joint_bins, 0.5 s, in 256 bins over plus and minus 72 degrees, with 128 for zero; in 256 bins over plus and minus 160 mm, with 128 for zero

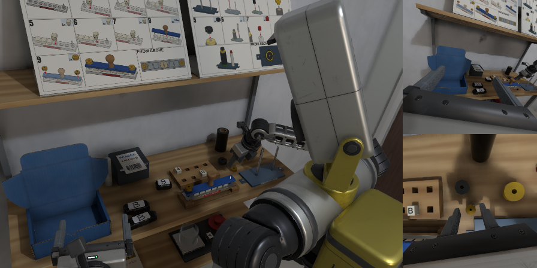R joints 39 54 -47 107 -131 79 43, 486 -285 45, 38 -1 -93, -4 -100 0, 44. L joints -21 17 62 136 102 -70 137, 326 360 262, 89 -44 -7, -45 -89 -4, 110. Torso joints 382. Base. Camera -123 526 774, 60 -60 -52, -66 -75 9

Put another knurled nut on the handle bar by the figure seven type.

124 126 126 125 124 123 128 102 128 128 128 128 128 128 128 255 128 128 128 128
